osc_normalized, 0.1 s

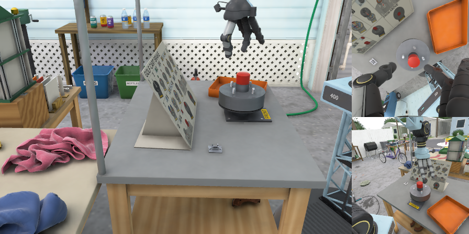R 484 -260 270, -2 -1 -100, -92 -38 2, 71, tips 0 -48 176, 30 123 158, 0 46 178, -30 122 159. Base. Camera 1135 708 555, -35 -83 -44, -92 39 -1

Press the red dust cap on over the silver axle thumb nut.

[0.021, -0.014, 0.028, 0.000, 0.000, 0.000, 0.05, 0.000, 0.000, 0.000, 0.000, 0.006, -0.007, 0.000, 0.000, 0.000, 0.000, 0.000, 0.000, 0.000, 0.000, 0.000]
